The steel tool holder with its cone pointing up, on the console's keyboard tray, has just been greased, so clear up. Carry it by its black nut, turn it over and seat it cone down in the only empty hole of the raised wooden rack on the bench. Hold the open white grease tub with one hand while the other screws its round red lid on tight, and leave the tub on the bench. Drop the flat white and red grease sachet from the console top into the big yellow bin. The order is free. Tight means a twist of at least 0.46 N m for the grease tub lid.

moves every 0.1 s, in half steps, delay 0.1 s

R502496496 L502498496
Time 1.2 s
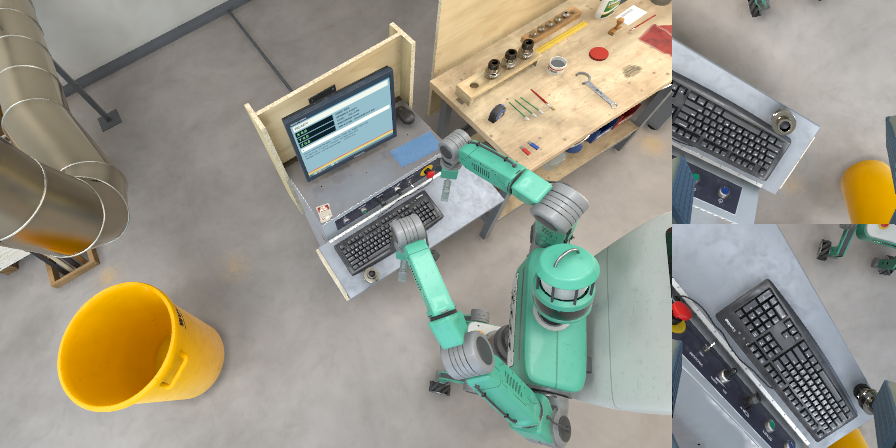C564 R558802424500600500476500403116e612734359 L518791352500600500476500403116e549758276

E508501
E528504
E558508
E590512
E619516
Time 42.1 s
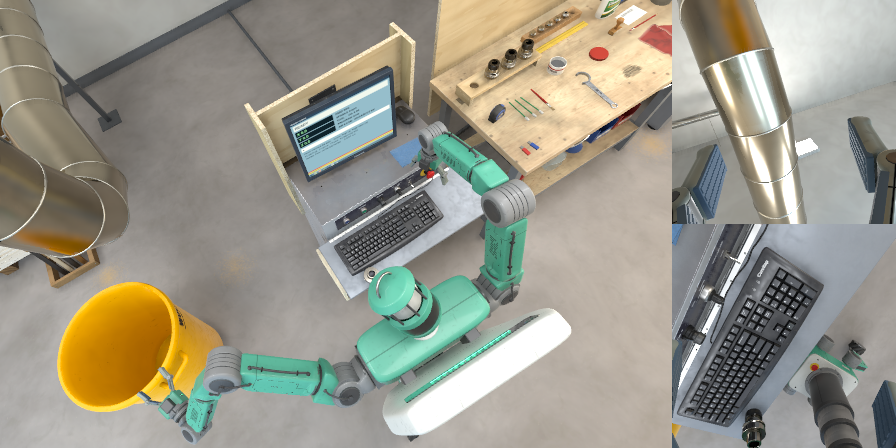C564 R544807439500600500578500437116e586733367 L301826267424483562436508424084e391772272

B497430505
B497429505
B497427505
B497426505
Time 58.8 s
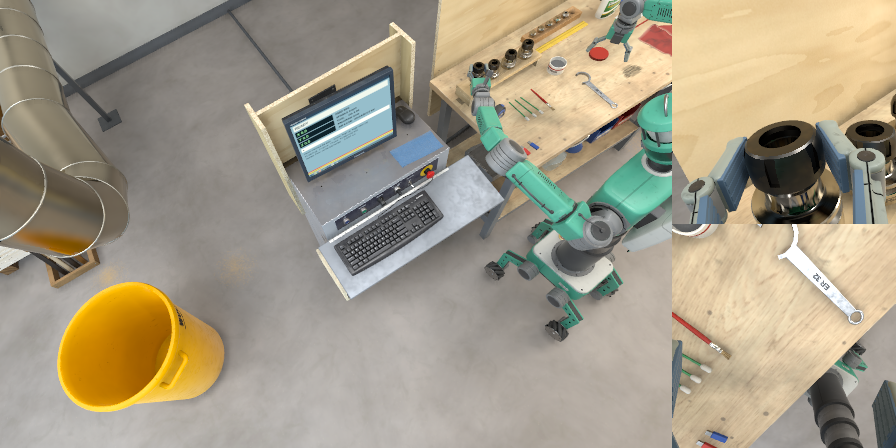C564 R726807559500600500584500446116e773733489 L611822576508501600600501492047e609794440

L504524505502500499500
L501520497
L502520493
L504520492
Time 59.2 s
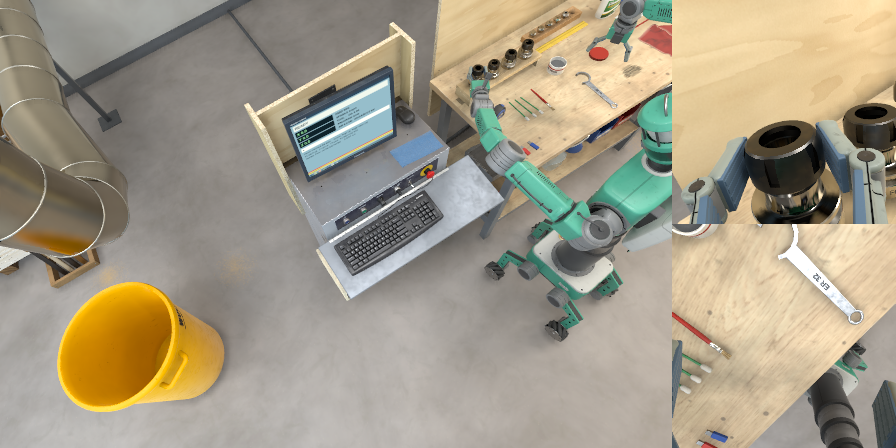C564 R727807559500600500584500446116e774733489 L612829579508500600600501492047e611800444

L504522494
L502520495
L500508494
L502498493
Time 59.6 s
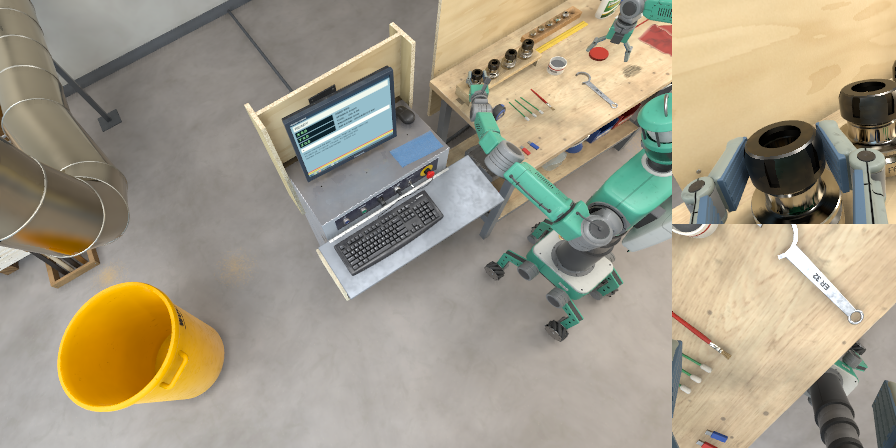C564 R727807559500600500584500446116e774733489 L612835579508500600600501492047e611804445

hold
hold
L502500495499500503523
hold
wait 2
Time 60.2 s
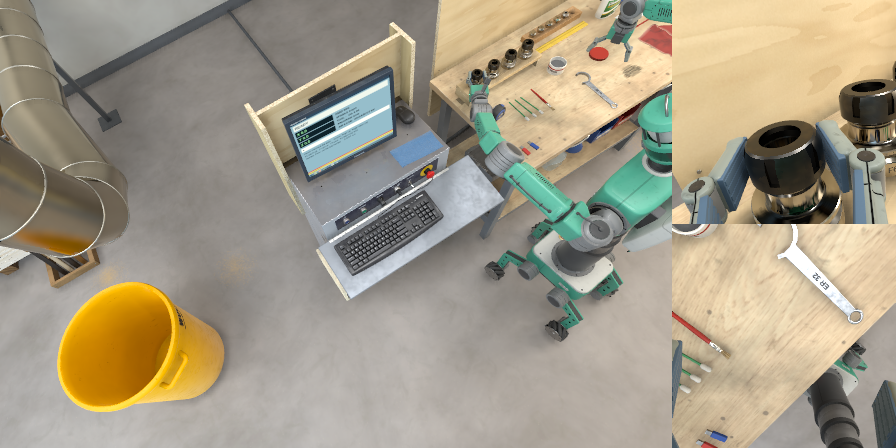C564 R727807559500600500584500446116e773733489 L612835579508499600600501492047e611804445

L502498495500500500500
hold
R500498500 L499494481
R500504506500498500500 L497488458
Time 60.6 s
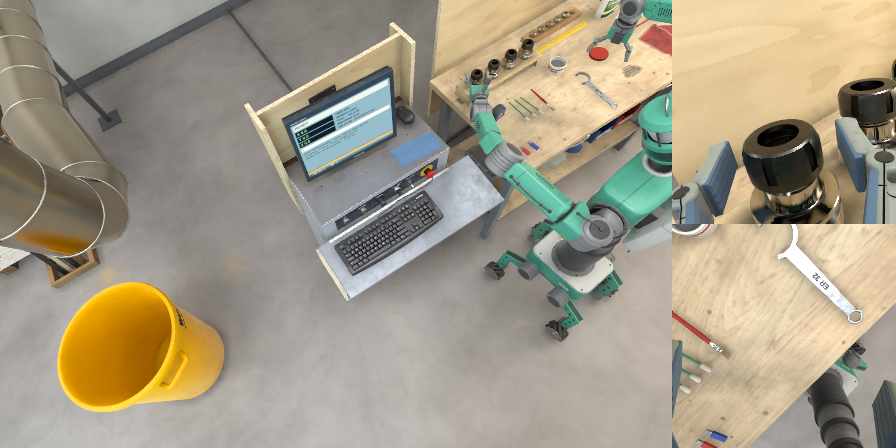C564 R727807559500600500584500446116e773733490 L612835579508499600600501492070e611804445

R502508510500496500500 L503478439500502500500
R501512515500496500500 L518472434499506498500
R501516519502496499497 L545466449497512497500
R500520523502494499500 L576462481496518495500
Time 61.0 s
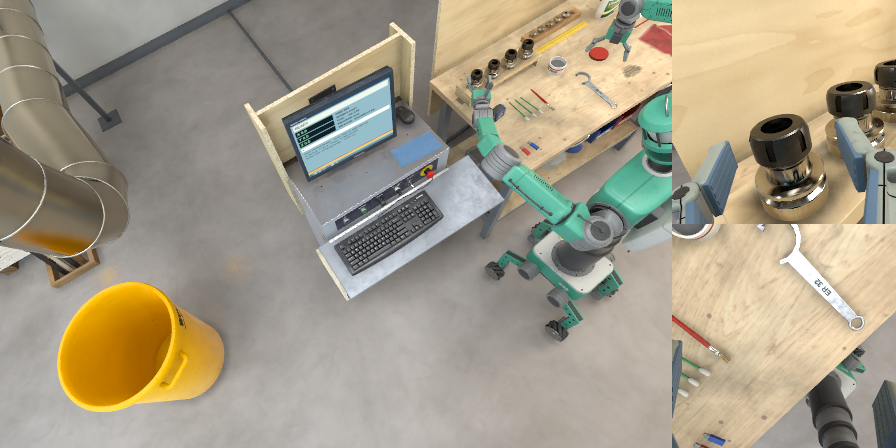C564 R727810562500600500585500448116e773734493 L614832568510500600600501490070e605796437

R503522526500494500496 L596460505493522494500
R504524528500494500500 L603464513492524495500
R505524530501492502500 L602466511492524496500
R502524529501492502500 L605472506488522496500
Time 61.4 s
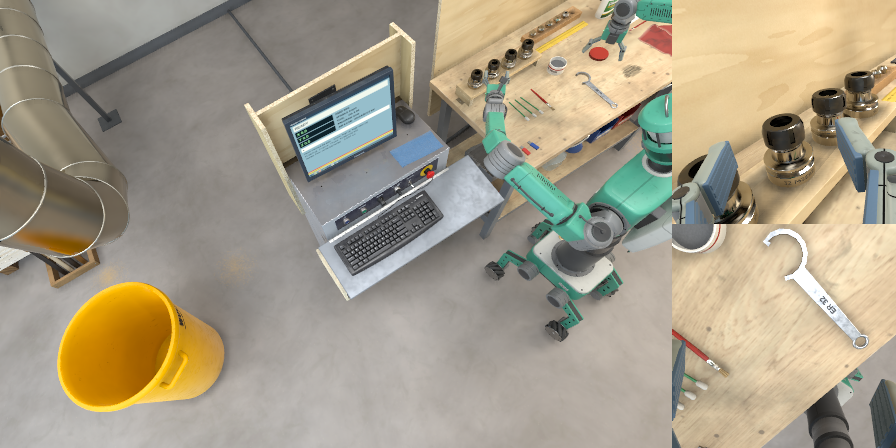C564 R727815568501600500588499452112e772736499 L632824568524504597597496476070e607791436

R501524527500494500497 L604478504484518497500
R501522527502494499500 L608484503481518501500e532490524
R501522527502494499500 L604494500478514504500e546476528
R501522527500494500500 L603502496472508506500e578442531
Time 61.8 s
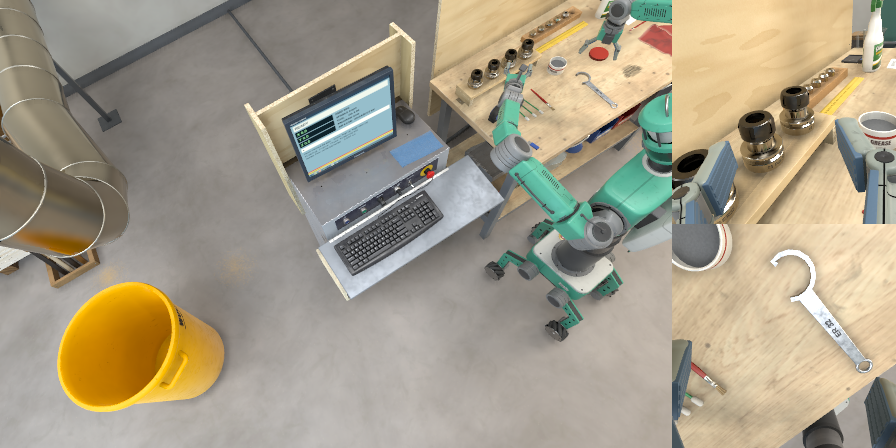C564 R727820574500600500590500456109e772740506 L651820570537512592593492464070e613788441

R503522526500494500497 L592510496469500509500e602424528
R503522526501492502500 L578514497471492513500e618424525
R501522527501492502500 L554520495475482513500e609442519
R501524527502494499500 L533518496480474514500e563478515
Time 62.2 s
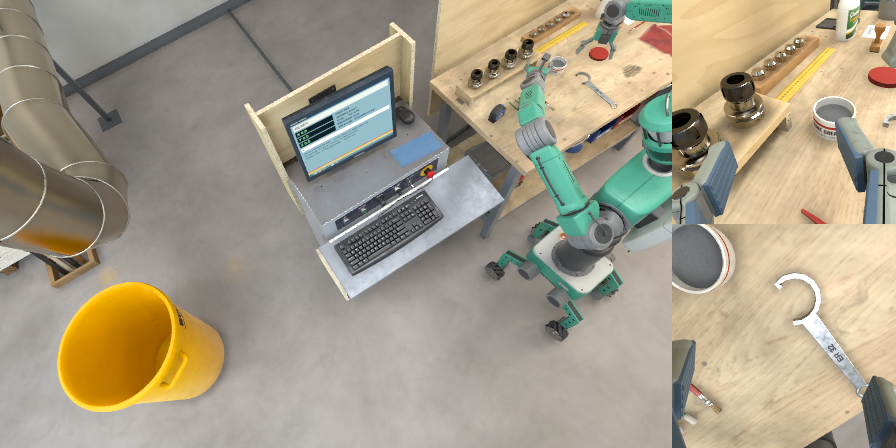C564 R728826581500600500592500461106e771744512 L673822571538535586593490464070e632774446

R499522526502494499497 L515516494483470513513e524504513
R498518522500494500500 L500510494490468508500e519506512
R498514518500494500500 L495504491494468507526
R501512515 L491498493498466507500
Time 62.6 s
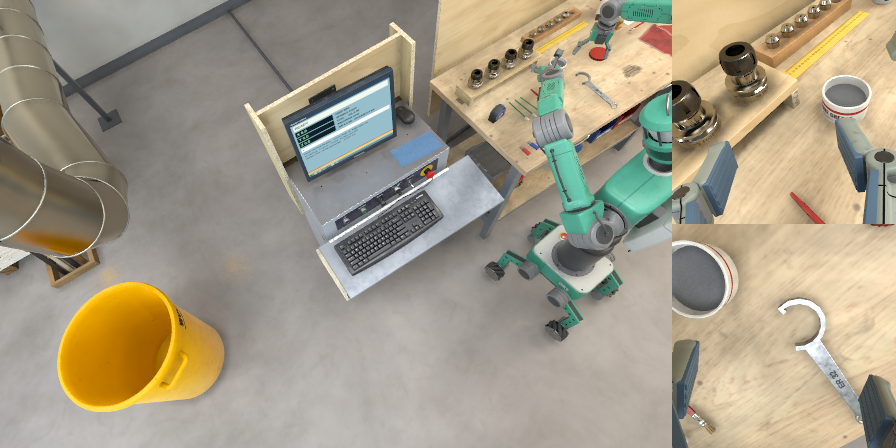C564 R728832587500600499594500466103e770748518 L677826571516548586599495485070e641771448

R502508512502498499500 L489496493498468507530
R501506508502498499500 L490498495500476504500
R500502504 L492496495500484504500
hold
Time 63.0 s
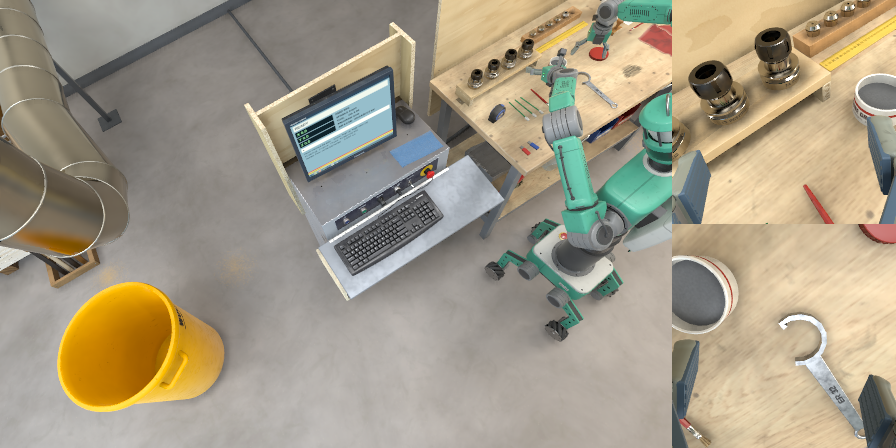C564 R729834590500600500595500468103e769751521 L676826571496550587600499505102e648769449

L499496496500498500500
R500496496
L500498496
hold
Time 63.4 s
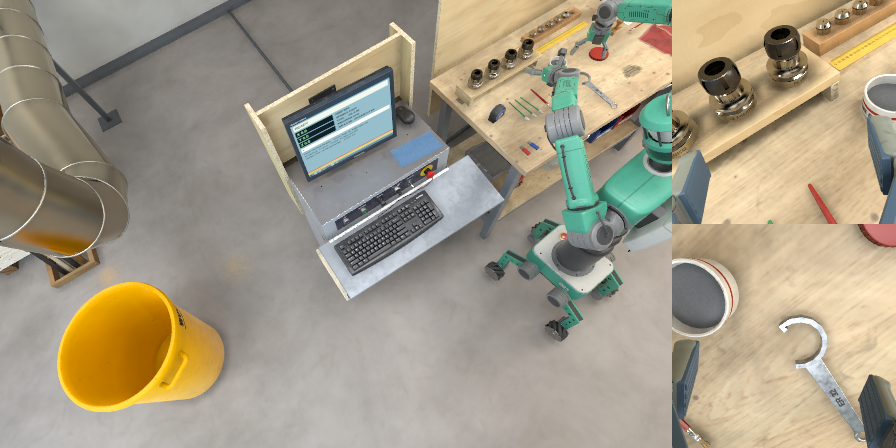C564 R729835591500600500595500468103e769751521 L675826571491550586599500510102e649769450

hold
hold
R498494494 L496498495
R497494492 L496500495
hold
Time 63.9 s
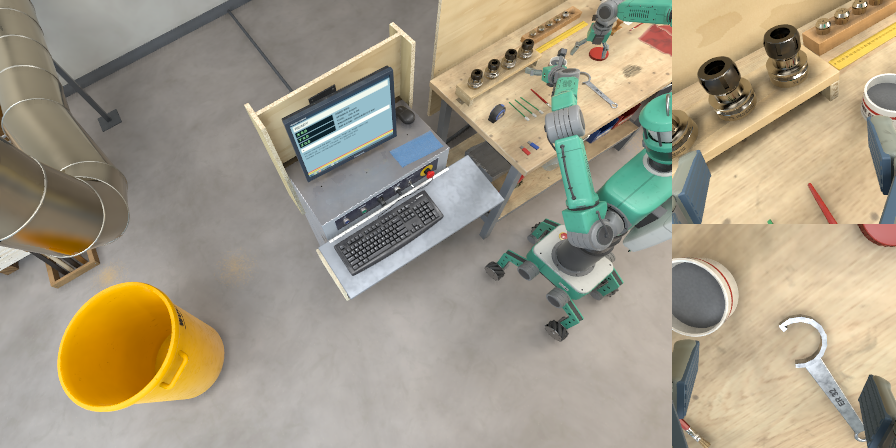C564 R729835591500600500595500468103e769751521 L675826571491550586599500510102e649769449

L499498496
hold
hold
B499497501
B497490505
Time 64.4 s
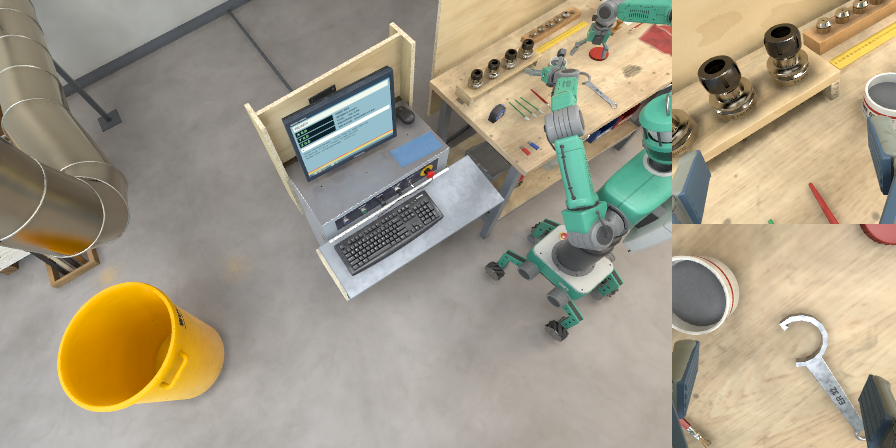C564 R728835591500600500595500468103e769751521 L675826570491550586599500510102e649769450

B494480510
B491469514
B489459518
B487451522
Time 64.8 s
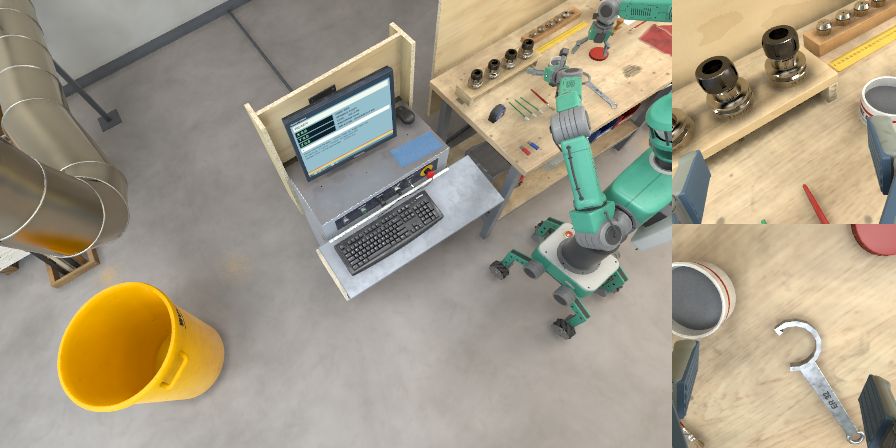C564 R730834592501600501596499470103e774751525 L676826571489550586599499513102e656769450

B485445526
B483440528
B482437530
B482435531
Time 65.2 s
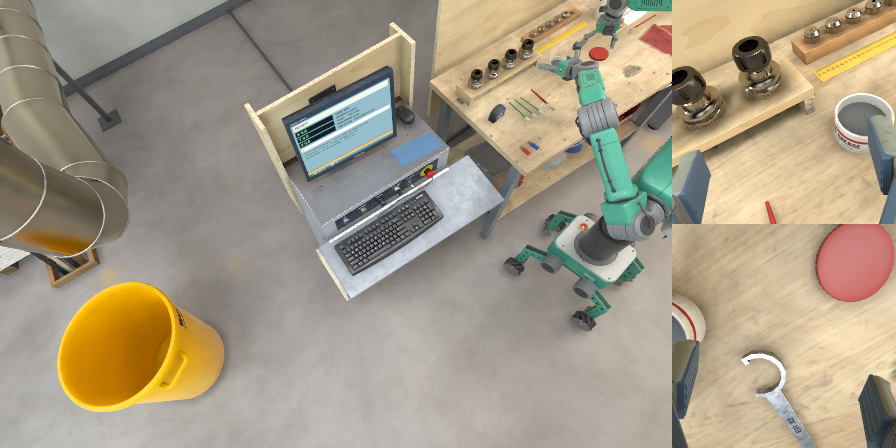C564 R742835603500600500598500479103e789751538 L690827577482550585598500521102e676769454

B483435531
B483437529
B484440528
B485444526
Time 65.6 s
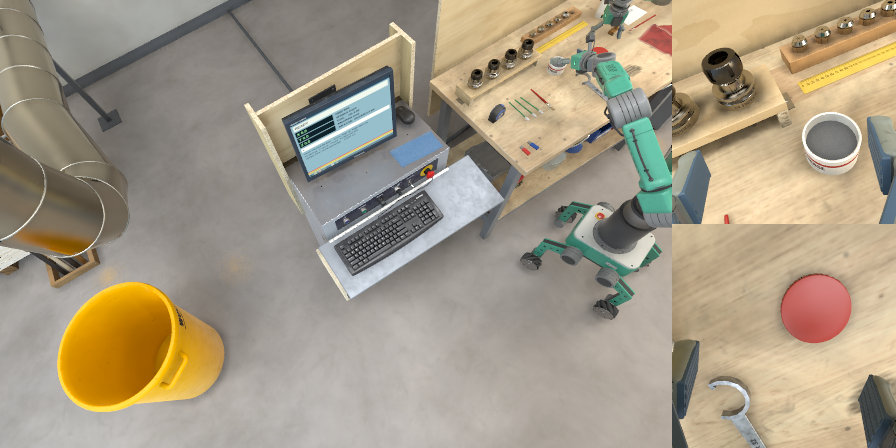C564 R751835615500600500599500488103e804751553 L703827585474550583595500530102e699769460

B486451523
B488459519
B491467515
B494477511
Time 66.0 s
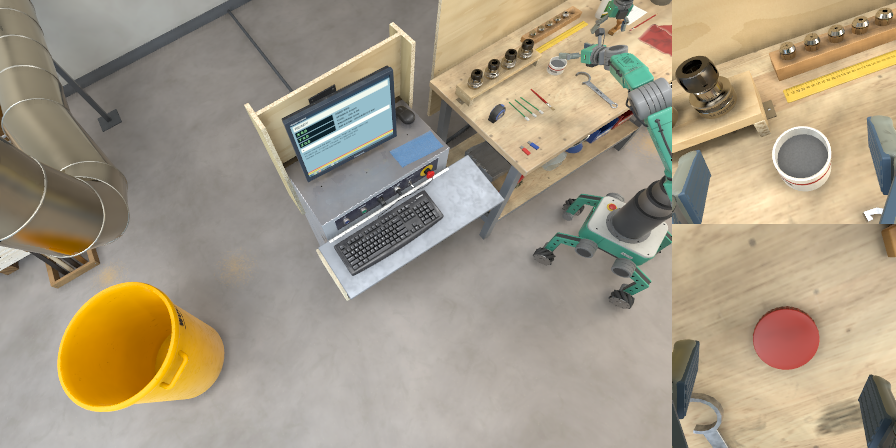C564 R758835624500600500600500494103e814751566 L711826591468550581593500536102e717769466

B496488506
hold
hold
hold
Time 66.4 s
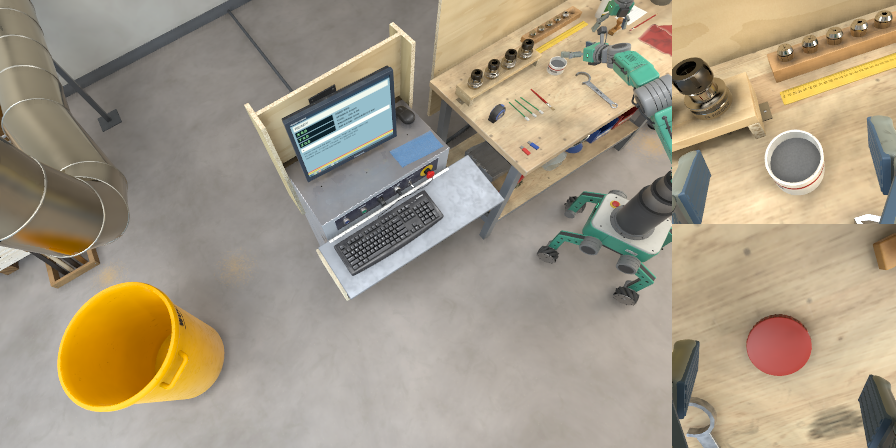C564 R759835626500600500600500496103e817750570 L713826592467550580593500538102e721768467

hold
hold
hold
hold
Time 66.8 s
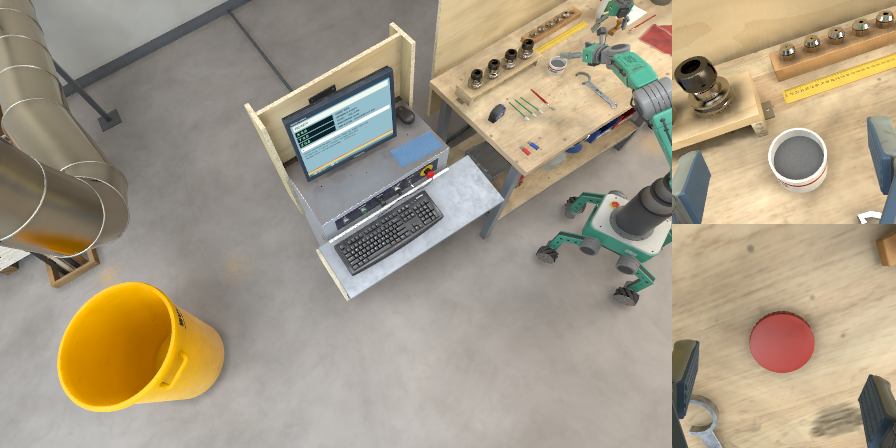C564 R758835625500600500600500496103e817751570 L712826591467550580593500538102e722769468

hold
hold
L500496494
R500502496 L502508494
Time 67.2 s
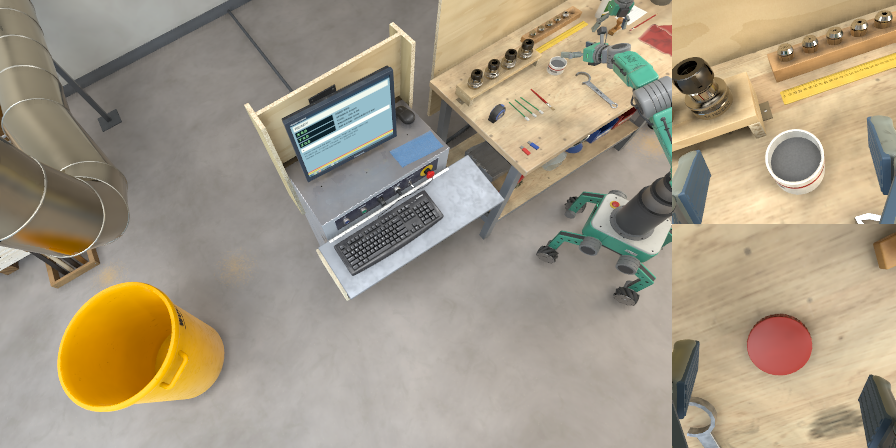C564 R759835626500600500600500496103e818751571 L713827592467550580593500538102e722769468

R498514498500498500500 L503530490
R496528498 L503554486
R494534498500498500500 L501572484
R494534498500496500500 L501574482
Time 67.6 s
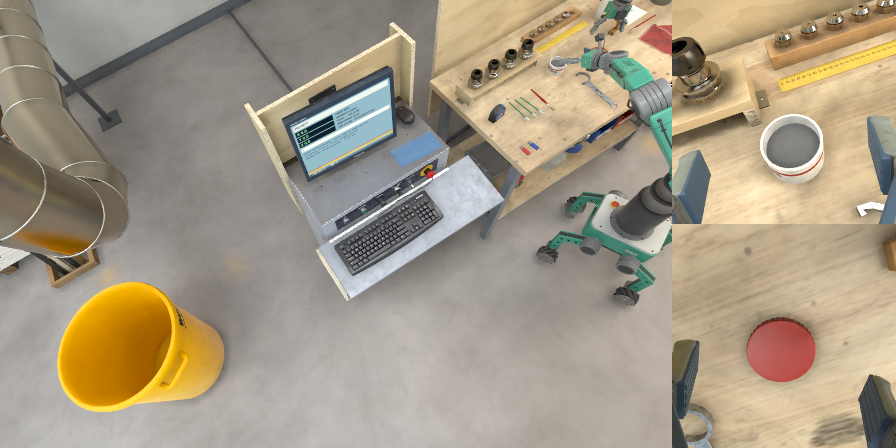C564 R758838626500600500600500497103e816752572 L713833590467550580593500538102e720771469

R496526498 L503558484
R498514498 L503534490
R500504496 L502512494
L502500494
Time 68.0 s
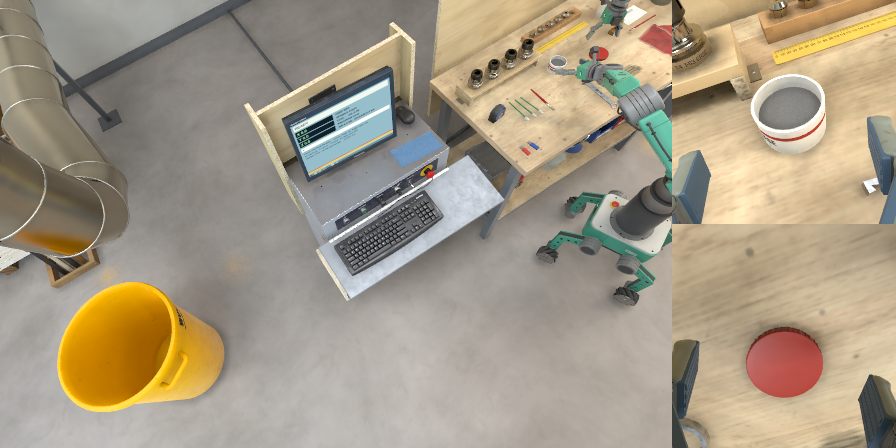C564 R757845626500600500600500498103e815755573 L713846588467550580593500538102e716778470

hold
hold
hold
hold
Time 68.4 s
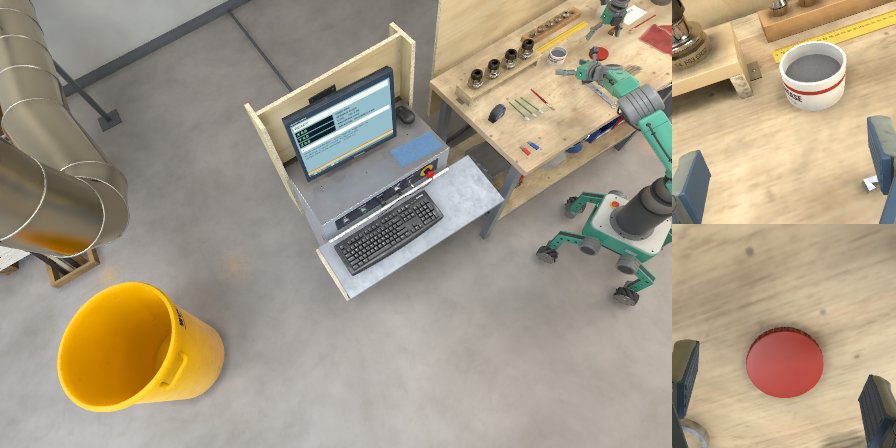C564 R757845626500600500600500498103e814755574 L713846588467550580593500538102e716778470

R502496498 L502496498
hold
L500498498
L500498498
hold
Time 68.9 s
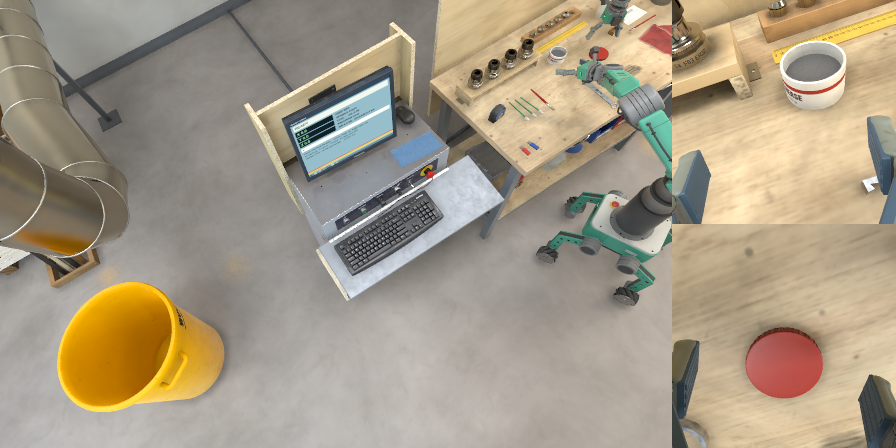C564 R757845626500600500600500498103e815755574 L714846588467550580593500538102e716778471

L500498498
R503506488 L501502518504506500500
R506516477502500502497 L501510540506514502497
R506524470 L500516556508520501500
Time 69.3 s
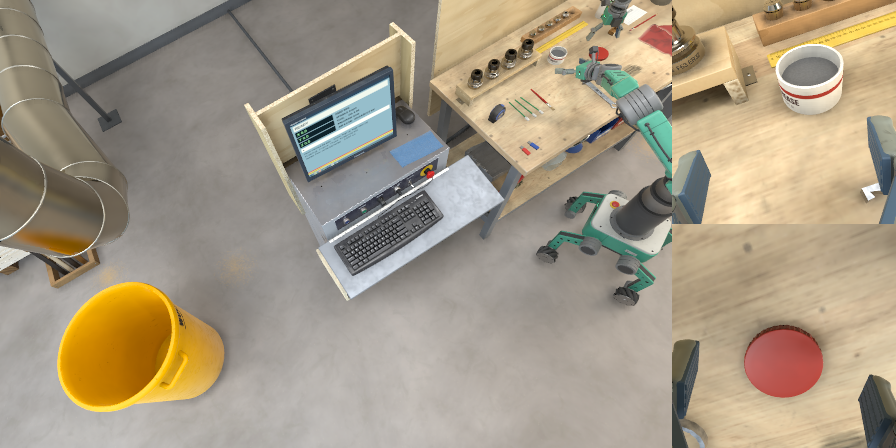C564 R757846626500600500600500498103e815755574 L714847590469549581593500536102e716780472

R508528465500498500500 L500516562508522501496
R506528470 L500518564508522501500
R505526480 L500516560508520503500
R503516488 L501510538506512502500e516554527
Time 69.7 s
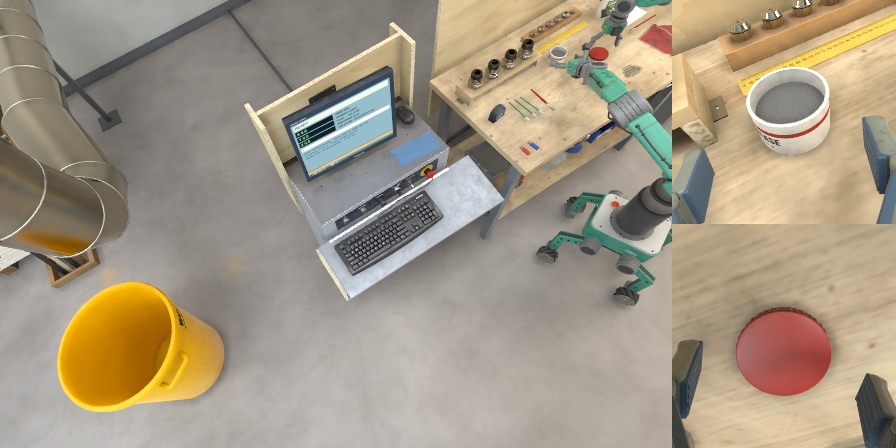C564 R759853619500600500600500499100e815753572 L713852605483544588598499520098e717792478

Le492540507
Le476538496
Le476538494
Le478544496
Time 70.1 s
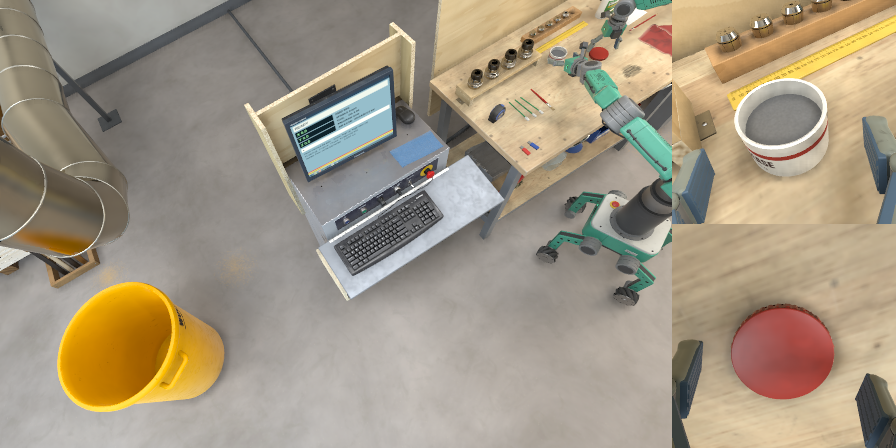C564 R759855618500600500600500499100e814754572 L713853609485543589599499517098e715801480

Le480548495
L502498496e482554495
Le486556497
Le490558499
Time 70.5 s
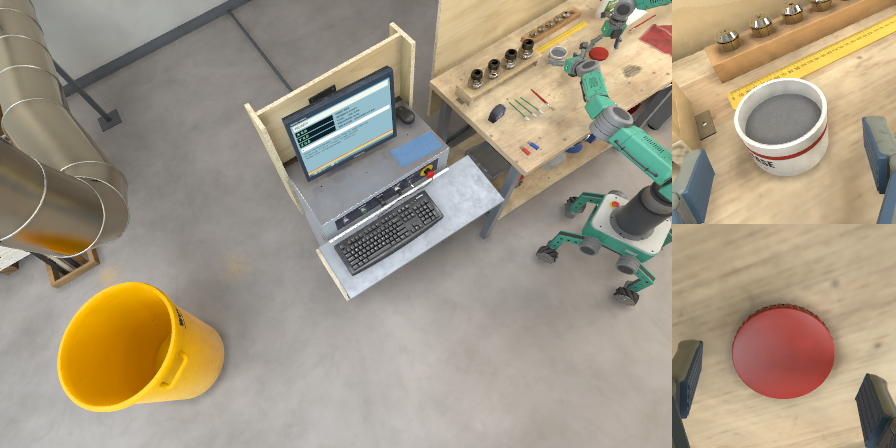C564 R759855618500600500600500499100e814753572 L714853609485543589599499516098e710810478

R502498496 L500498500500502500497e498556502
R502508496 L497508518e525544516
R502522496500500500497e485514509 L496518534502502500500e553530534
R502526498500500500497 L499518540
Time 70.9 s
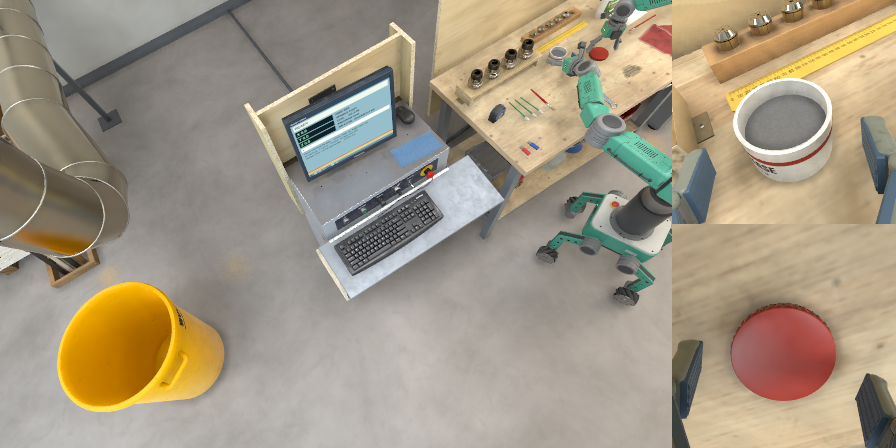C564 R759857618500600500600500499100e814754572 L713855612486543589599499515095e709820478

R500520498500500500497 L498514534
R502512496500500500497 L499508516502500502500
hold
hold
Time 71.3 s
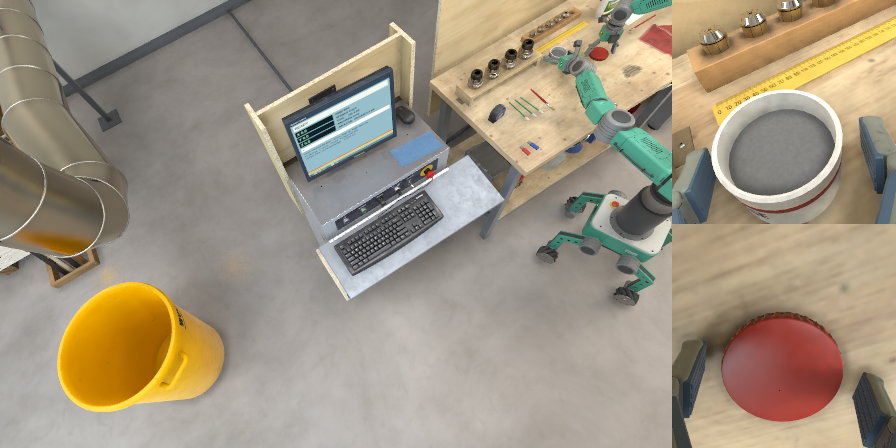C564 R759861618500600500600500499097e812756573 L712858619487542590599500515095e721824485

R500494496502500500467 L503494492500500500465
hold
hold
hold
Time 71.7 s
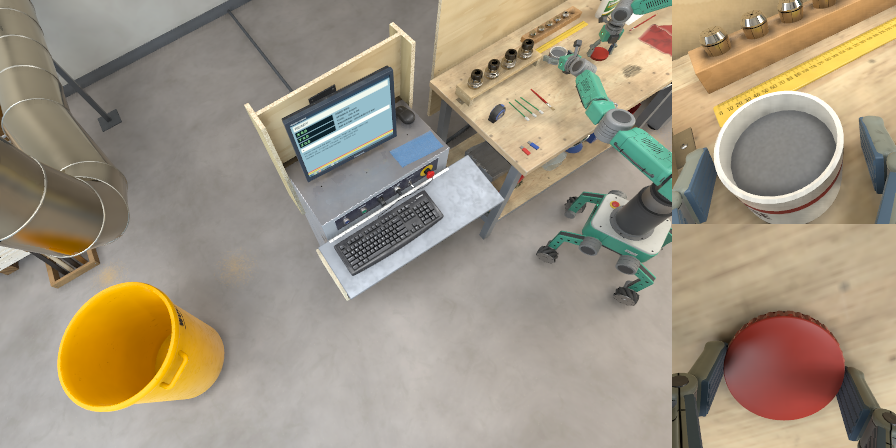C564 R759861618500600501600500499076e812755573 L712858618487542590599500515093e721824485

hold
hold
hold
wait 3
L503496488
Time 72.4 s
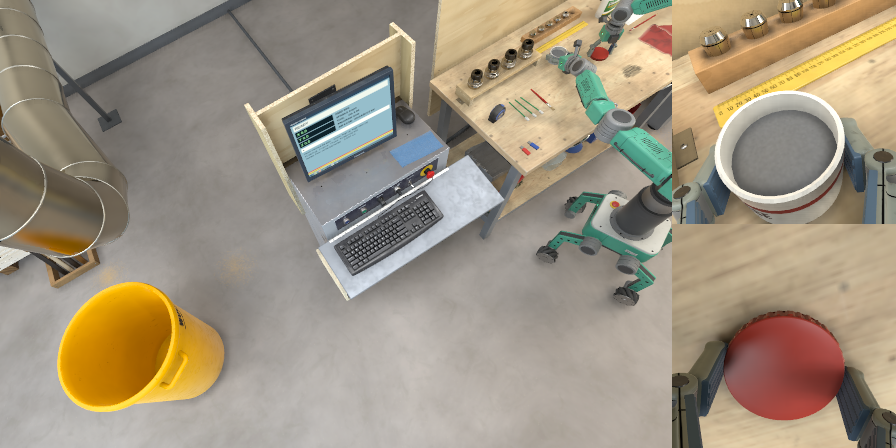C564 R759861618500600501600500499075e812755573 L712858618487543590599500515069e721824485

hold
hold
hold
R502484496 L503468488
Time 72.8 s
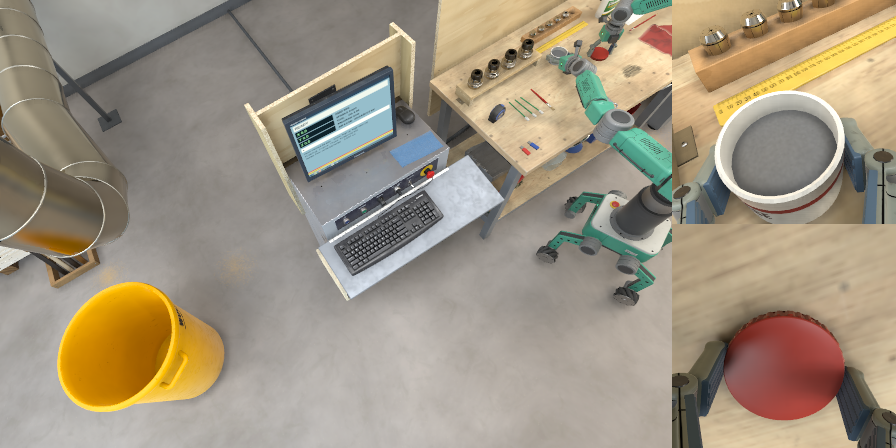C564 R759861618500600501600500499075e812755573 L712858618487542590599500515069e720824484

R500470496 L503442484
R500456496 L506426472
R500450496 L511432455500498500500
R500450494 L515454429500496500500
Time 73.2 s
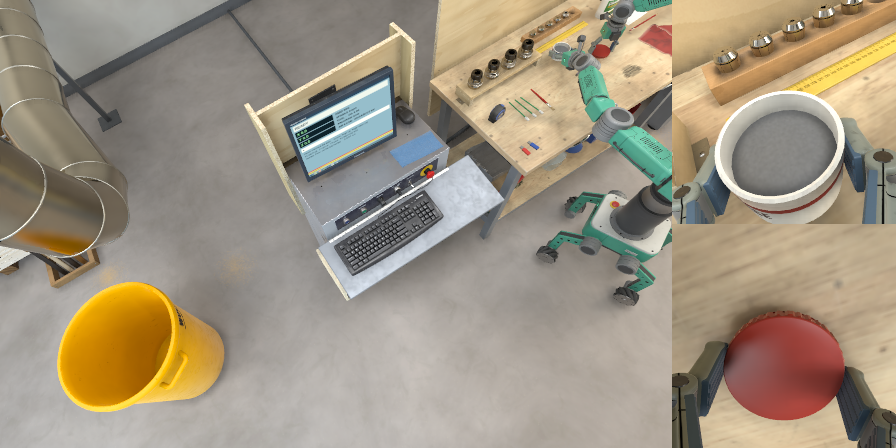C564 R759856618500600501600500499075e814753571 L713849616487542590599500515069e715817482

R499450490 L522478406500494500500
R495452480500496500500 L523492392502492498500
R492456468500492500500 L524496388500492498500e433508436
R489468455500488500500 L526498386500492500500e444504440
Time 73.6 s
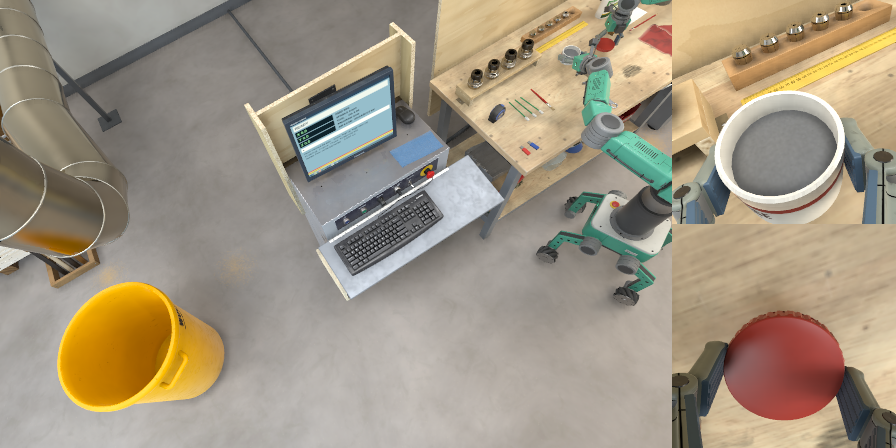C564 R758846616500600501600500500075e817749568 L716842598482542589598500520069e699811469

R484480445500486500500 L526500388500490500500e454500445
R484490441500486500500 L524498390500490500500e460502449
R484494441498486500500 L524498390498492500500e467500452
R482496439498484500500 L524500390498492500500
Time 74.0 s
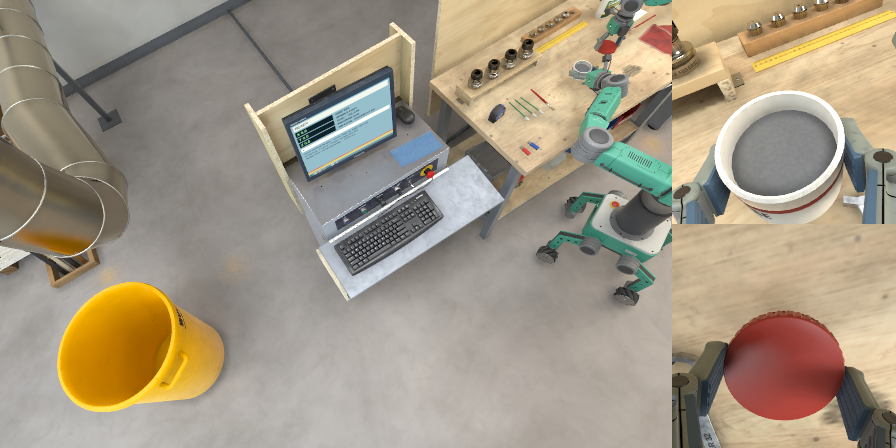C564 R755842606500600501600500510075e817746563 L722842574476541588597500526069e688811456

R484496439500484500500 L524500390498490500500
R484494439500486500500 L524500390500490500500
R484496439500486500500 L524500390500490500500
R482496441500484500500 L525502394498492500500
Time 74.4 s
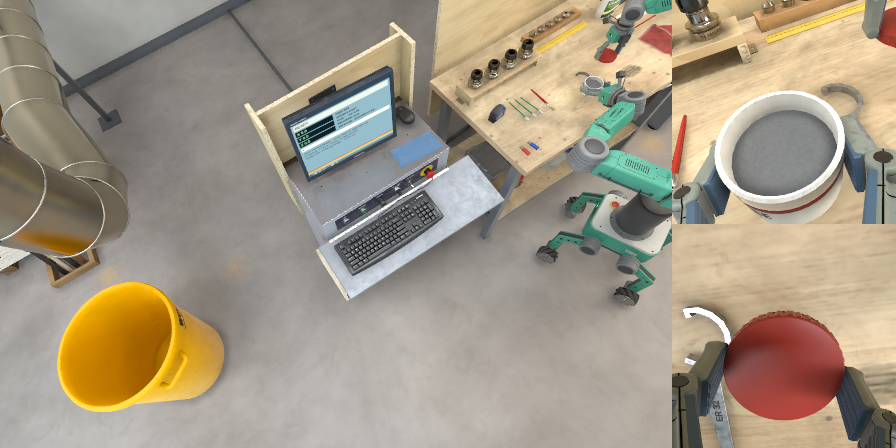C564 R752842595500600500598500520075e816743558 L726842554472542586595500531069e682810446

R482494441500484500500e486494477 L523506402498492500500
R484494439498486500500e484494477 L517520429
R484496439498486500500 L509532455500496500500
R482498441500484502500 L505542480
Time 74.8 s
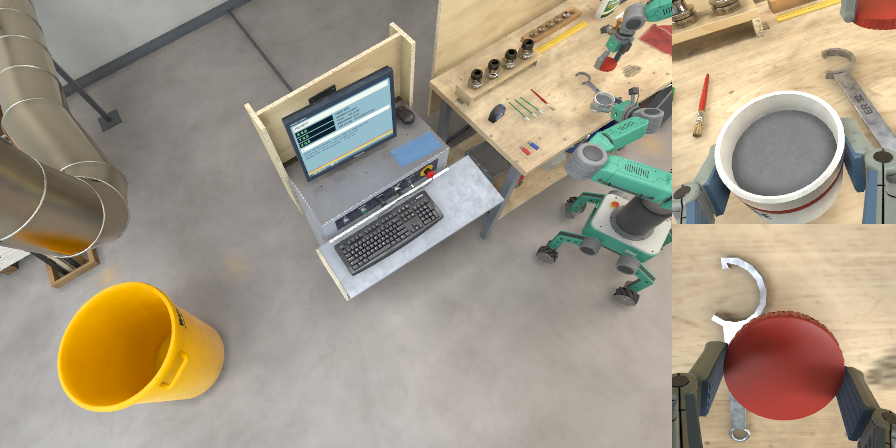C564 R748841582500600501595500531075e814741552 L731843532467542585593500537069e679810440

R482498441500484502500 L503548492
R484494439500484500500 L504546496
R484494439500486500500 L502540498500498500515
R484496441500486500500 L502524498
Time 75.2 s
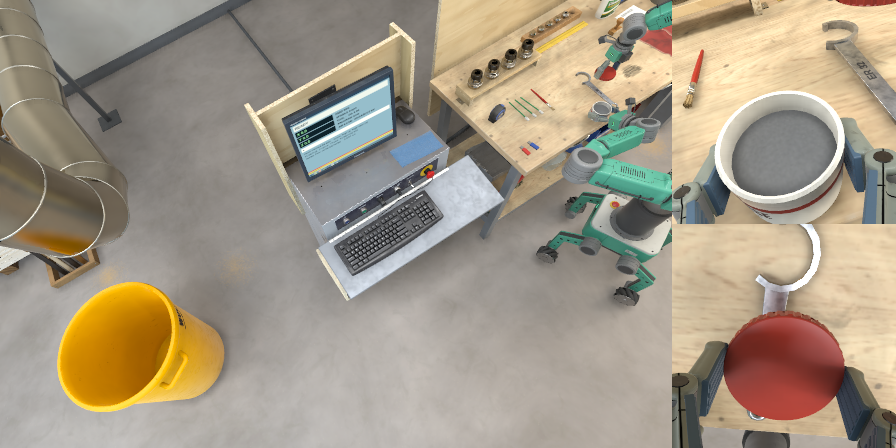C564 R744841570499600500591501542075e813740547 L731853528466542584593500538069e679817441

R484496441498484500500
R484496441498484500500
R484496441500486500500 L502498498
R484496439500486500500e482502473 L500500498506502502500
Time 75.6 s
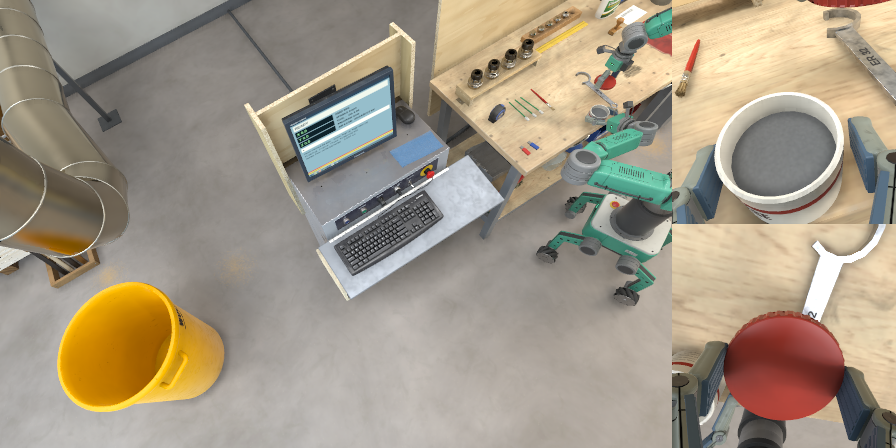C564 R740841557500600500585500552075e810740543 L732858528465542584592500539084e679820441

R484496439500484500500e482502473 L500500498514500505500
R484496441500484500500e483504479 L502502498521500509500
R484496445498486500500e483504483 L502504500525500510500
R487500451498488500500 L502506500529500512500
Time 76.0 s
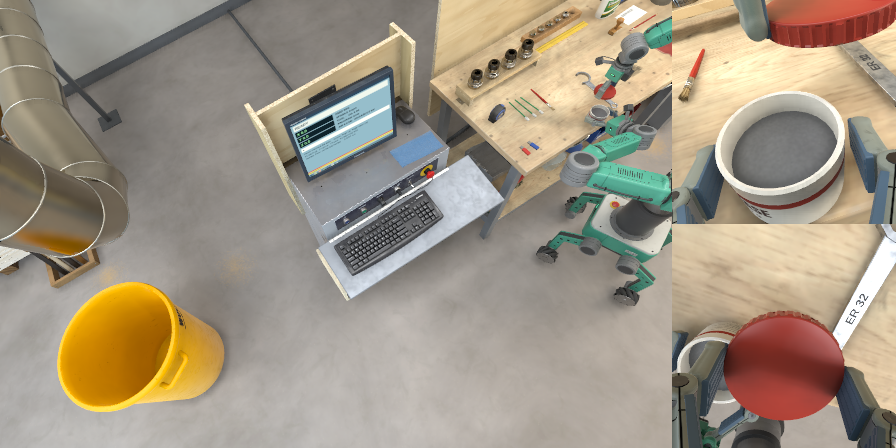C564 R736840544500600501579500561075e807740537 L731858528464535587592499538084e679823441

R491504459500492500500 L502504500529500512500
R494510468500494502500 L504502500523500510500
R494514474 L502500500517500507476
R496520478
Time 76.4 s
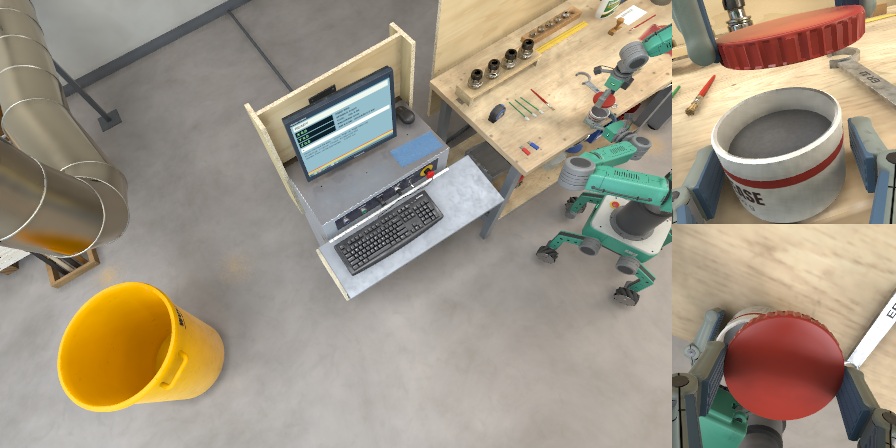C564 R733841534500600500574500567075e805740533 L731860528462514592592499538084e680831441

R496522478
R497518482
R497512486
R501506492
